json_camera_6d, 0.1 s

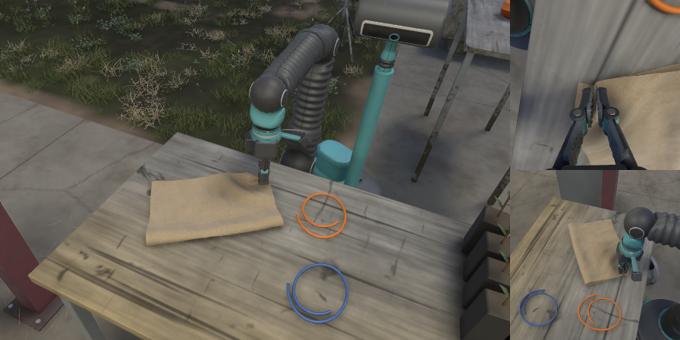R 21 18 930, -3 77 64, 3 64 -77, 5. Camera 662, 3 -74 -67
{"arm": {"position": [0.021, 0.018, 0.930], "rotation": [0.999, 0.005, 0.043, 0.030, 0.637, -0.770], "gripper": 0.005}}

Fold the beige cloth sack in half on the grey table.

{"arm": {"position": [0.011, 0.005, 0.906], "rotation": [0.999, 0.004, 0.044, 0.031, 0.636, -0.771], "gripper": 0.000}}
